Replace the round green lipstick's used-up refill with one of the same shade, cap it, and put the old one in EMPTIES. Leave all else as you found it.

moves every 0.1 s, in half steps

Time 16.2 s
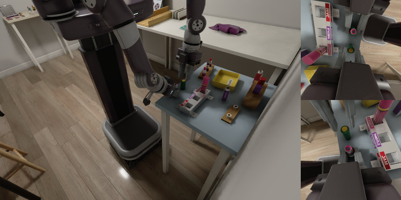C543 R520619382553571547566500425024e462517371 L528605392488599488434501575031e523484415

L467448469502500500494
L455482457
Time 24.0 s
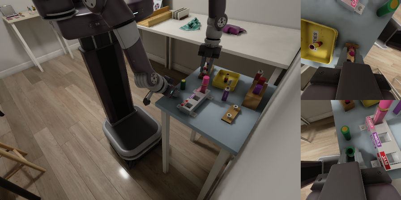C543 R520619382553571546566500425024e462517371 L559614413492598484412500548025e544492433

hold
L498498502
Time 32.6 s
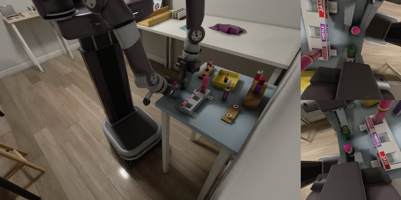C543 R520619382553571547566500425024e462517371 L529617393487599489434500575024e524494415

L498482500
L498462500
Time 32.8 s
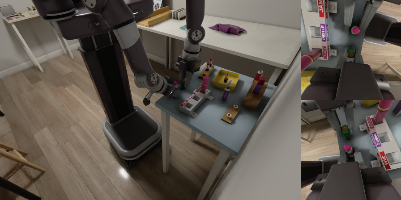C543 R520619382553571547566500425024e462517371 L529616392487599489434500575024e524493415

L496432498
L490412494
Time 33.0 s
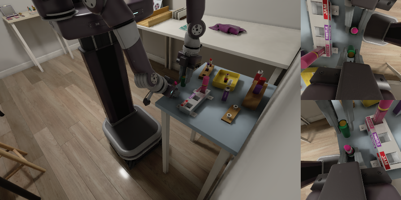C543 R520619382553571547566500425024e462517371 L529609392487599488433500575024e523487416

L480404484
L471412473
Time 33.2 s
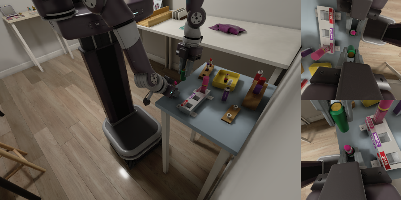C543 R520619382553571547566500425024e462517371 L528599391488599488433501575024e520477417

L459440461
L451472453
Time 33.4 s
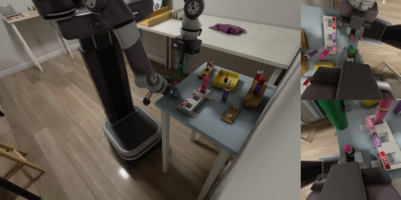C543 R520619382553571547566500425024e462517371 L524592387488599488433500575024e516471416

L463502465
L480516480
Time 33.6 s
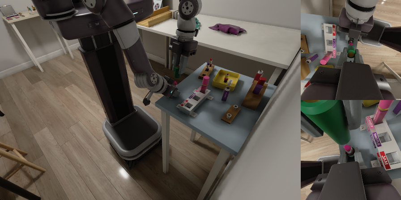C543 R520619382553571547566500425024e462517371 L519592383487599489434500575024e514471413

L492514494498500500500
hold
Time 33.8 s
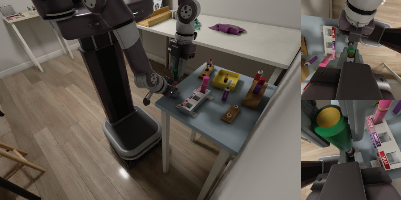C543 R520619382553571547566500425024e462517371 L519594382487599489434500575024e513473412

hold
hold
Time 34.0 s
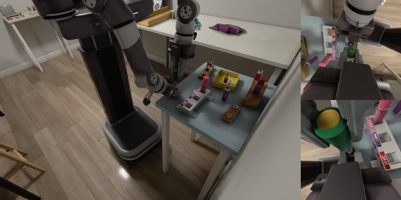C543 R520619382553571547566500425024e462517371 L519594382487599488434500575024e513473412

hold
hold
hold
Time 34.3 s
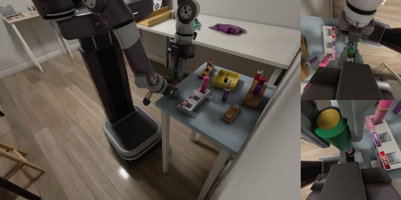C543 R520619382553571547566500425024e462517371 L519594382487599488434500575024e513473412

L498504500
L500512500
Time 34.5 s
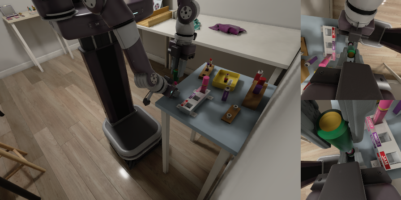C543 R520619382553571547566500425024e462517371 L519594382487599488434500575024e513474412

L500526502e508522486
L498538502e510532482
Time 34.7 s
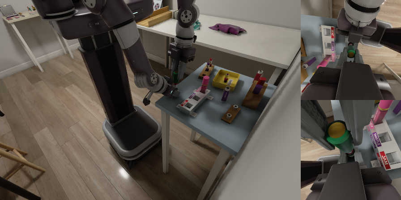C543 R520619382553571547566500425024e462517371 L519598382487599489434500575024e514476411

L498544502
L498548502
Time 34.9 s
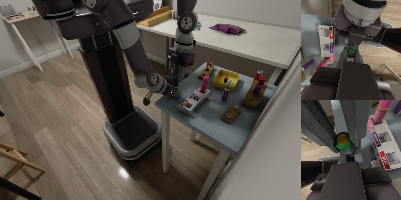C543 R520619382553571546566499425024e462517371 L519603382487599489434500575024e515480409

L498540502
L500530502
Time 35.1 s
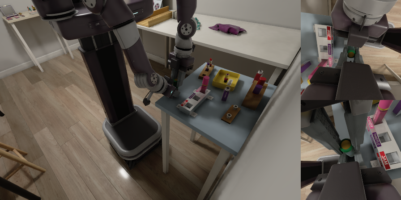C543 R520619382553571546566499425024e462517371 L519607382487599489434500575024e515485408

L500524502
L498524502
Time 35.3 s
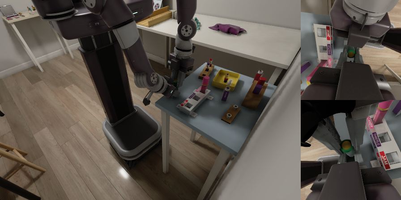C543 R520619382553571546566499425024e462517371 L519608382487598488434500575024e516486408

L498524500
L500520500
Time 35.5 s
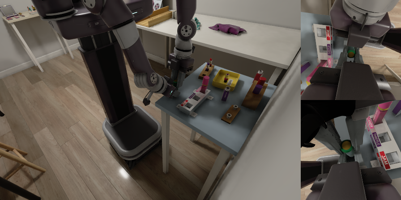C543 R520619382554571546566499425024e462517371 L519608382487598488434500575024e516486408

L500512500
L500504500
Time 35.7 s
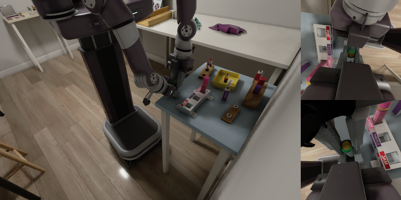C543 R520619382554571546566499425024e462517371 L519608382487598488434500575024e516486408

L500500500
L500498500
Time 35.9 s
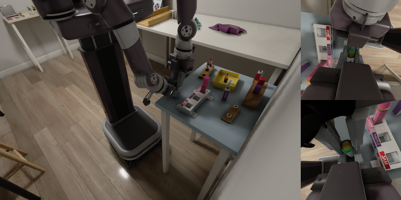C543 R520619382553571546566500425024e462517371 L519608382487598489434500575024e516486408

hold
L498496502
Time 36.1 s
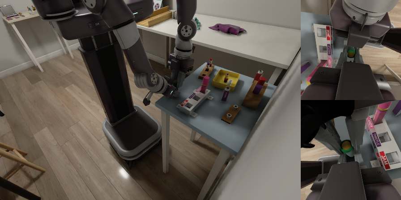C543 R520619382553571547566500425024e462517371 L519608382487598489434500575024e515486408

hold
hold
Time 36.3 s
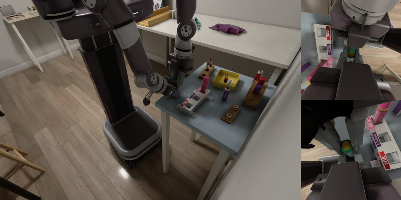C543 R520619382553571547566499425024e462517371 L519608382487599488434500575024e515486408

R498500502500500500516 L500500500
R496500500
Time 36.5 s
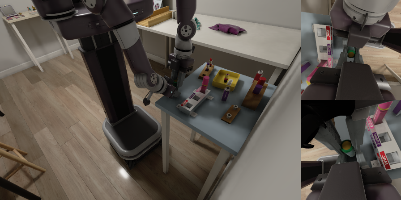C543 R520619382553571547566500425040e462517371 L519608382487599488434500575024e515486408

R490496494
R480490484 L498498502
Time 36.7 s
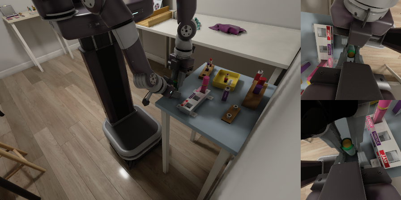C543 R519619381553571547566500425040e461517371 L519608382487598488434500575024e515486408

R463480471502500500500 L498484502
R451468461502500500510 L498468500
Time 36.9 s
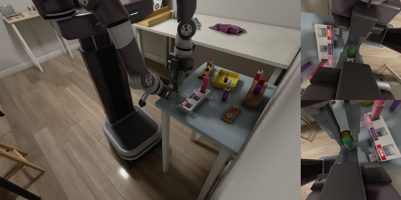C543 R514617377553570547566500425050e459515368 L519606382487598488434500575024e515485409

R453448461 L504446494
R463436469500500500504 L512436484
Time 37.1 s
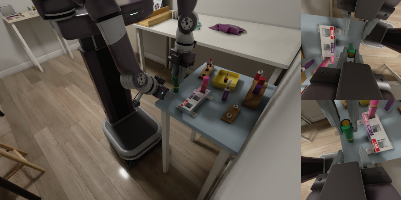C543 R509611373554570547566500425054e456510366 L520600381488599488434501575024e515480409

R476444482 L529450463
R486464490 L547474441
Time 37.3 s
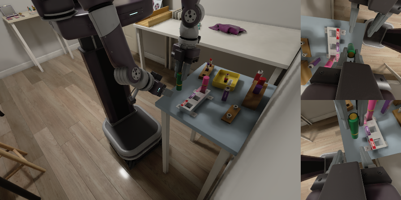C543 R507605371554570547566500425054e453504365 L523596376487599489434500575024e516476408

R494482496 L559492427
L564498421
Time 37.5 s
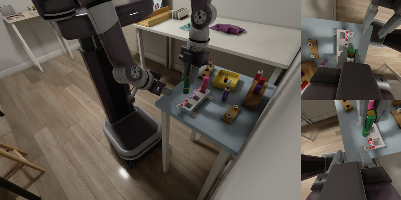C543 R507604371553570547566500425054e453502364 L530595368487599489434499575024e519478406

L564500419
L564500421
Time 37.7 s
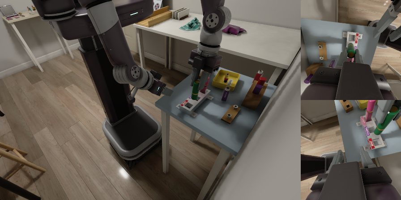C543 R507604371553570547566500425054e453502364 L537596359487599489434499575024e522483403

L557510429
L549524437498502500500
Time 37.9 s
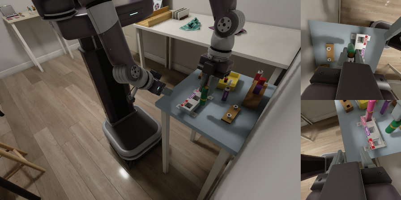C543 R507604371553570547566500425054e453502364 L543597352487599489434499575024e524489400

L531542461
L512554482
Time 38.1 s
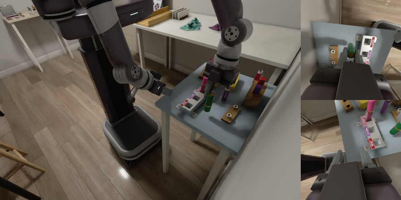C543 R507604371553570547566500425054e453502364 L546602348486599490434499576024e526497398

L502546496
L498530502
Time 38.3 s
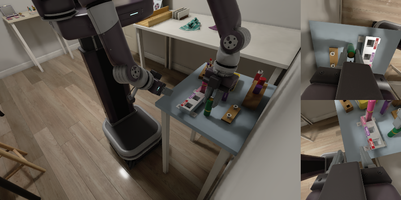C543 R507604371553570547566500425054e453502364 L546607348487598489434499576024e527502398

L496512502
hold
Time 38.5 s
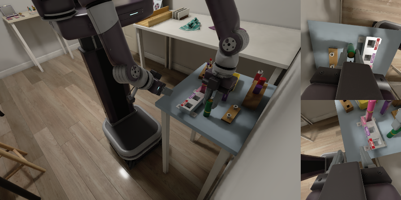C543 R507604371553570547566500425054e453502364 L546608348487598489434500575024e527504397

hold
hold
L498498502500500500514
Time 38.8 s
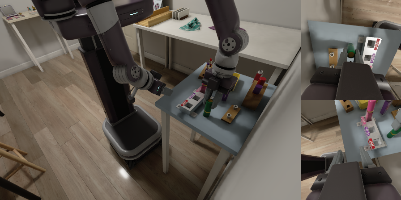C543 R507604371553570547566500425054e453502364 L546608348487598489434500576024e527504397

hold
hold
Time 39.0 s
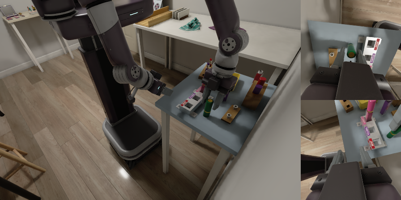C543 R507604371553570547566500425054e453502364 L546608348487598489434500575038e527504397

hold
L500492500
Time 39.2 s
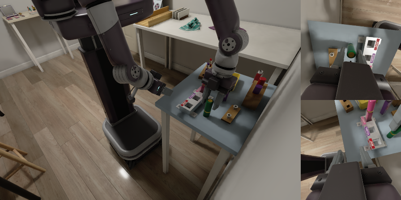C543 R507604371553570547566500425054e453502364 L546608348487598489434500575038e527504397

L500482500
L500464502500500500503
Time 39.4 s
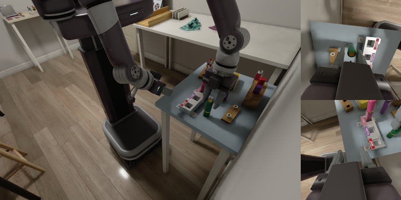C543 R507604371553570547566500425054e453502364 L546606348487598489434500575039e526503398

L502442506
L506428508500500500510
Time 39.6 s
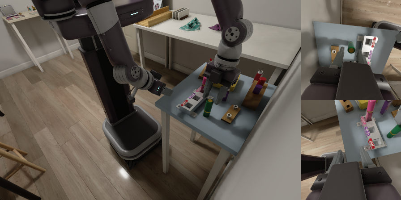C543 R507604371553570547566500425054e453502364 L546599348487598489434500575051e526498398

L510424512
L512434512500500500503
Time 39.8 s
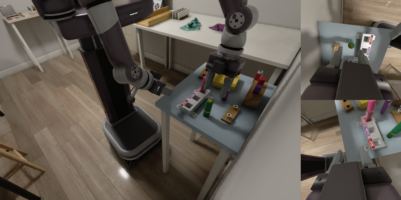C543 R507604371553570547566500425054e453502364 L548591350487598488434500575054e526491400

L510454510
L504474506
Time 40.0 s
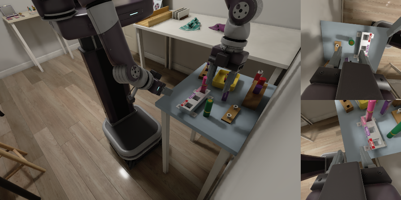C543 R507604371553570547566500425054e453502364 L549587350487598488434500575054e526487401

hold
hold
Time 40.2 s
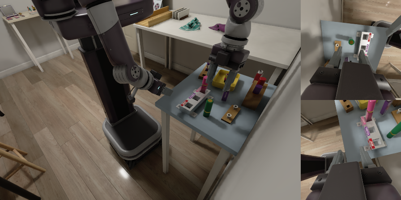C543 R507604371553570547566500425054e453502364 L549587350487598488434500575054e526486402

hold
hold
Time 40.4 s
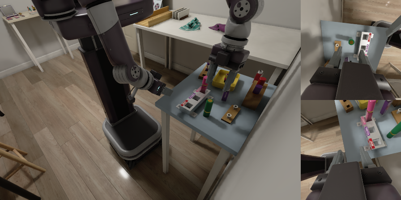C543 R507604371553570547566500425054e453502364 L549587350487598489434500575054e526486402

hold
hold
